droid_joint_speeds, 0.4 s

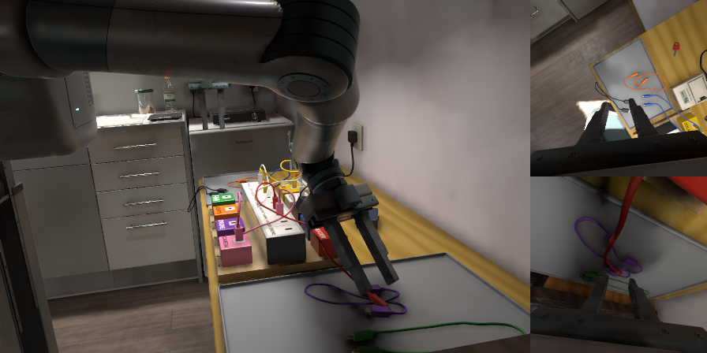R joints 85 26 -121 102 59 -100 -23, 599 -299 49, 20 -68 -71, 96 29 0, 44. L joints 97 89 -96 127 -89 91 -73, 398 491 213, -1 0 -100, 94 -35 -1, 46. Torso joints 711. Base. Camera 334 -862 400, 16 95 -26, 98 -18 -6

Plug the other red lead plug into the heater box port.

[0.05, 0.14, -0.09, 0.27, -0.26, 0.19, -0.19, 0.83, 0.00, 0.00, 0.00, 0.00, 0.00, 0.00, 0.00, 0.64, 0.000, 0.000, 0.000, 0.000]
